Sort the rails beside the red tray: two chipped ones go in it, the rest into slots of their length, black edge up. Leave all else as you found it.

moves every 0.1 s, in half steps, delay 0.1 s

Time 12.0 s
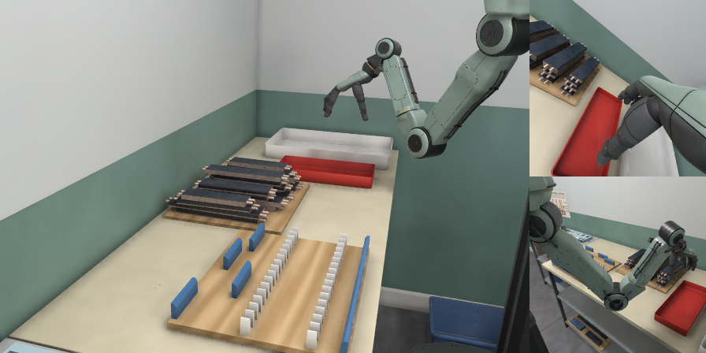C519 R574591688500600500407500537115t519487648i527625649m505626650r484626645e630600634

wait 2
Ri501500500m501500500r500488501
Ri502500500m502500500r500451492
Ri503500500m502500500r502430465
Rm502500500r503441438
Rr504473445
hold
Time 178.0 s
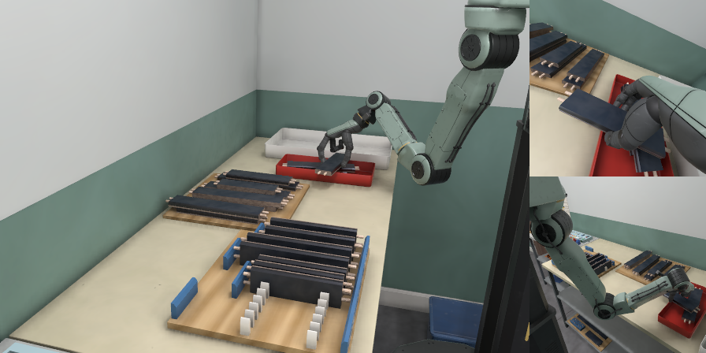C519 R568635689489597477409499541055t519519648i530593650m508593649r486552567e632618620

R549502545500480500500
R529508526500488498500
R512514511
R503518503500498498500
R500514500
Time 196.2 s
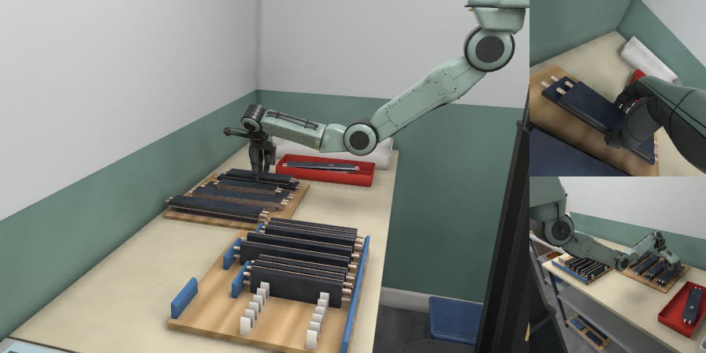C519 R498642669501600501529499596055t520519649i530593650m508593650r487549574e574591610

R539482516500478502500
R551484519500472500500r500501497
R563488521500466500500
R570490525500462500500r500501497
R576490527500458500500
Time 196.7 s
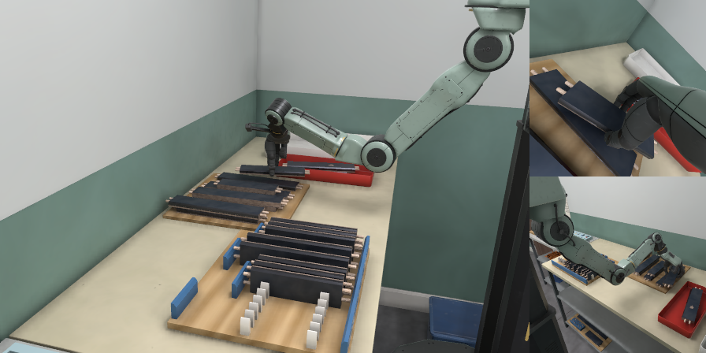C519 R511638673500600500503500600055t520519649i530593650m508593650r487550569e588604609

R579490530500454500500
R589492532500450500500r500501499
R597492534500448500500
R598492536500446500500
R598494536500444500500
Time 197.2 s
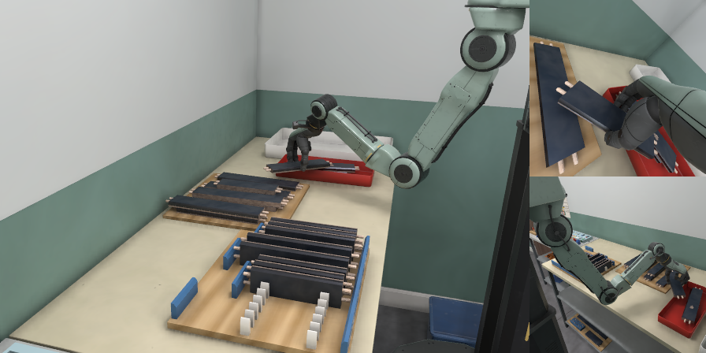C519 R536635682500600501457499590055t520519649i530593650m508593650r487551567e612616610

R598496536500444498500
R596496536500446498500
R596496536500446500500
R598498536500444500500
R592500535500448500500
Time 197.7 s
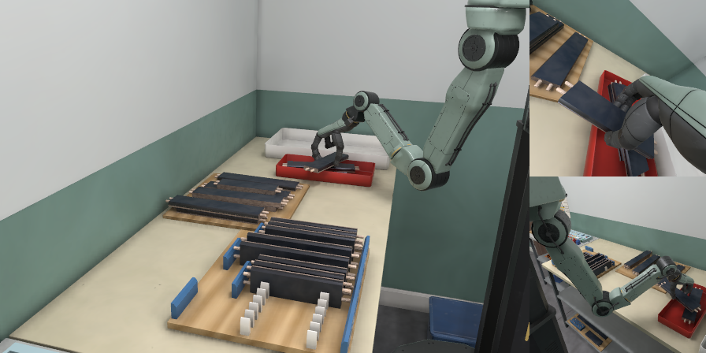C519 R563634692499600501417499555055t520519649i530593650m508593650r487551567e628620613

R573504528498458500500
R551508519499470498500
R527512509500484498500
R510518502500494498500
R502518500
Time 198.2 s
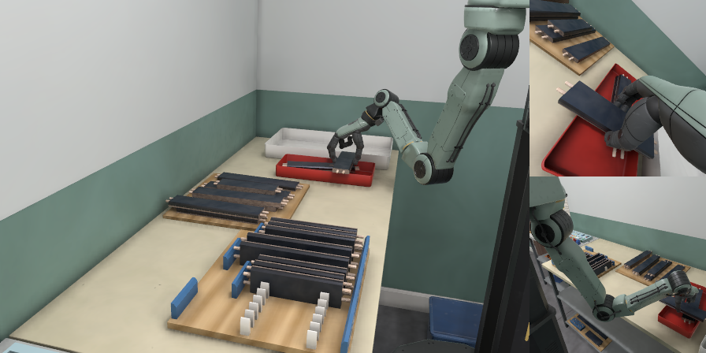C519 R578637698498600501404498528055t520519649i530593650m508593650r487551567e634618621

R500512500
hold
R498500500
hold
hold
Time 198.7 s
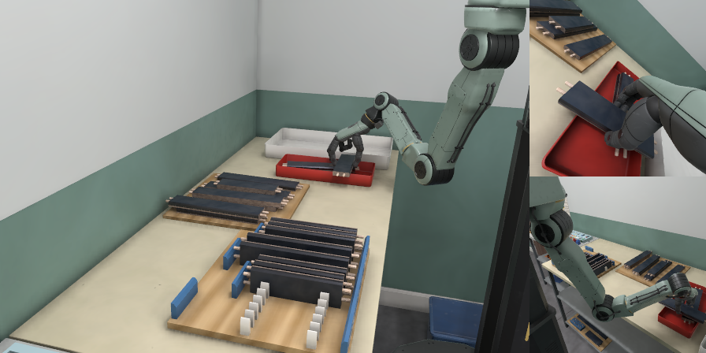C519 R578639698499600501404499528055t520519649i530593650m508593650r487551567e634618620

Rt501517498i500491499m500491498
R501502502t500507499i500496499m500496499
R502500500500500502500t500499500i499500500m499500500
R502498499500500508500i500501500m500501500
R504496499505500522500i500501500m500501500
R511494498510500533500t501500500i500501500m500501500
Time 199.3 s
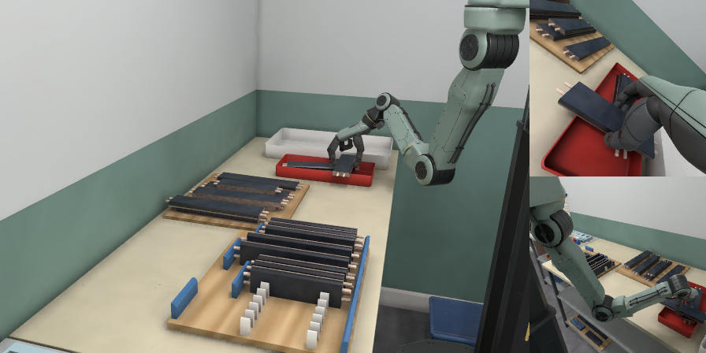C519 R578639698494600501404494528058t519517649i530594650m508594650r487551567e635619620

R515496496513500540500t500499500i500502500m500502500
R515500496511500540500t500495500i500505500m500505500r500499502
R509502496506500526500t500496500i500504500m500504500r500498506
R502502499i500502500m500502500r500497508
Rr500498508
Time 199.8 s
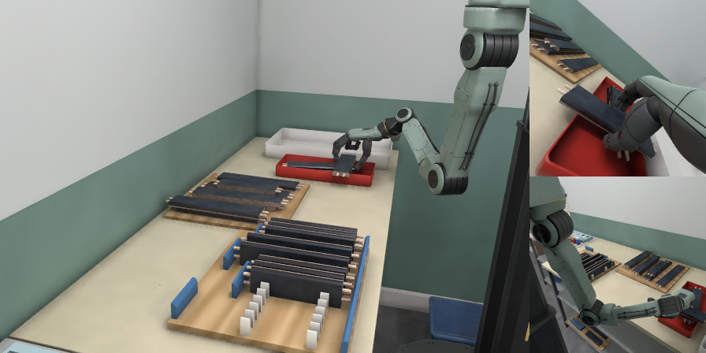C519 R580638697465593510410464526066t520514649i530599650m508599650r487550571e642623609

Rr500499506
R502500500501500502500t500503500i500498500m500498500r500500504
R511502498506500516500t500506500i500495500m500495500
R517506496509500531500t500509500i500492500m500491500
R520510495509500539500t500510500i500490500m500490500r500500501
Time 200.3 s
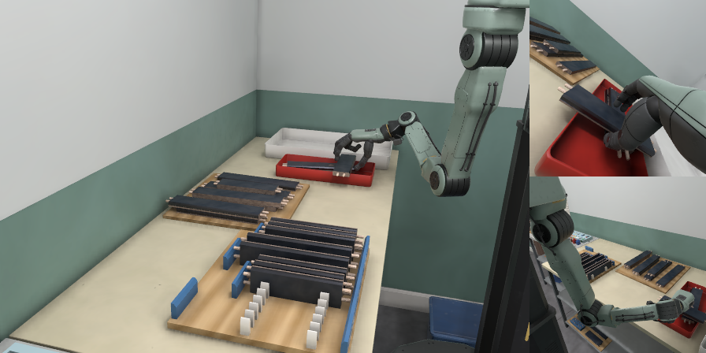C519 R581638697461591512412459525062t520516649i530597650m508597650r487548579e643623607

R517514496511500540500t500507499i500497500m500497499r500500499
R513516497510502535500t500498500m500499500r500500501
R507516498509502531500t500499500i500498500m500498500
R496512501508500525500t500502500i500497500m500498500r500500501
R489510503506500518500t501516498i500492499m500493498r500501497
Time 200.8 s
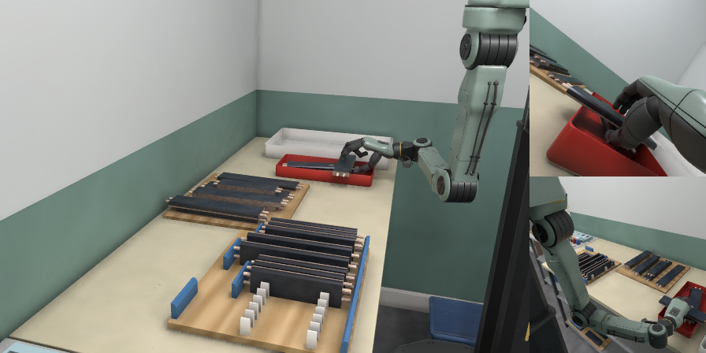C519 R583641697431569520434428519047t520522649i530589650m508588650r487548580e646624598

R486506505502500509500t500502500i500499500m500499500r500500499
R489498503t500504500i500497500m500497500
R494478501t499494501i500502500m500502501r500500502
R496458501i500501500r500500501
R494452501t499496500
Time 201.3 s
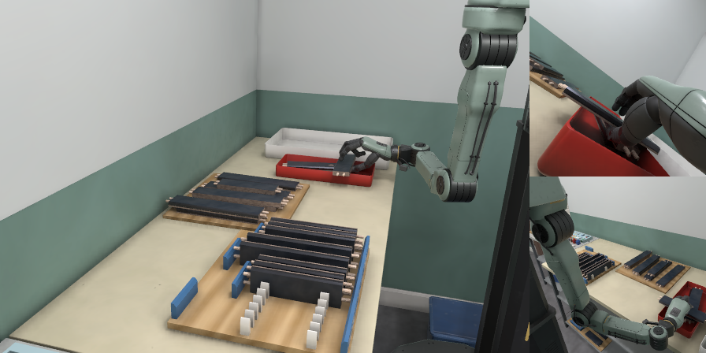C519 R580638698427565521438424518039t520528649i530585650m508585649r487549580e645624599

R489454502
R485460504499500498500t500499500
R480466507498500491500
R476480506496502474500t500501500
R477492503493504459500
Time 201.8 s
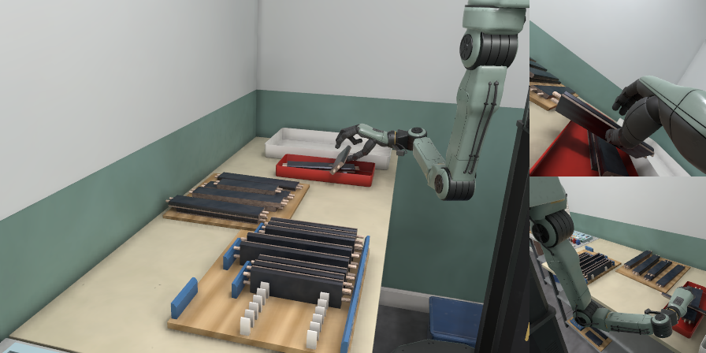C519 R576628699431569521433428519043t519524649i530586650m508586650r487548580e645624601

R477496503493506451500
R476500505494504449500t500501500
R476500506494504449500
R473502508495504445500
R469504507494502441500
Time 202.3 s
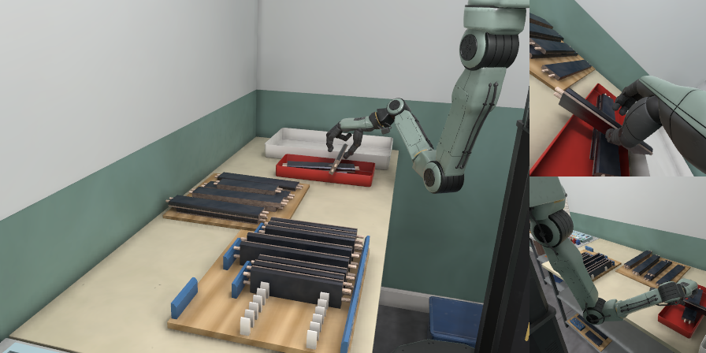C519 R571629700472594517409468526042t519525649i530586650m508586650r487548580e639622611

R472502506494502449500
R481500504495502468500
R491500502497500485500
hold
hold
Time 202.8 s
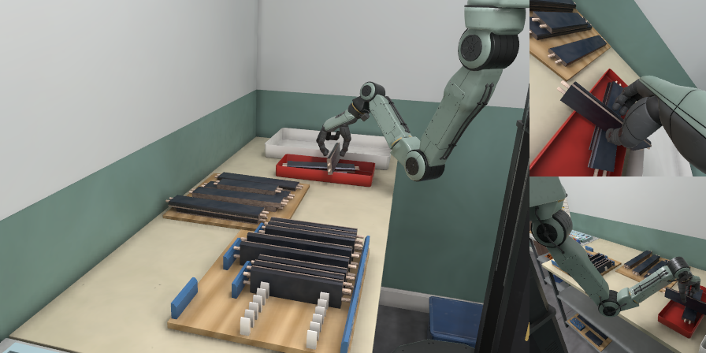C519 R567629701504599513404500528042t519525649i530586650m508586650r487548580e628616623

hold
hold
hold
hold
hold
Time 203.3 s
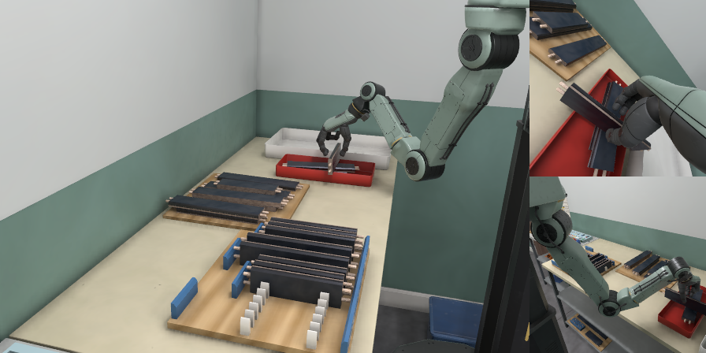C519 R568629701504599513404500528042t519525649i530586650m508586650r487548580e628616623

hold
hold
hold
hold
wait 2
R507498498t500504500i500497500m500496500
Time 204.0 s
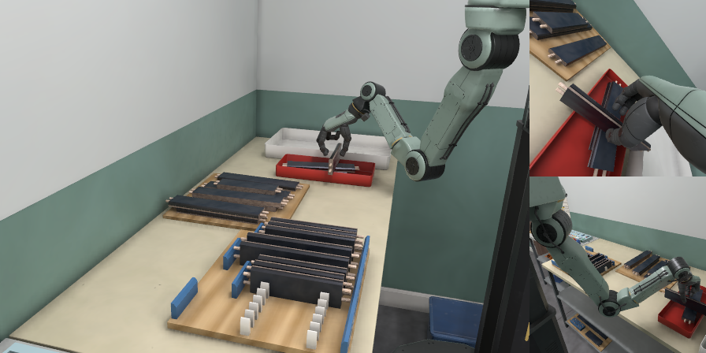C519 R568629701504599513404500528042t519525649i530586650m508586650r487548580e628616623

R511496497500500498500t500507500i500493500m500493500
R509496498t500510500i500490500m500490500
Rt500511500i500489500m500490500
Rt500511500i500489500m500489500
Rt500506500i500495500m500495500
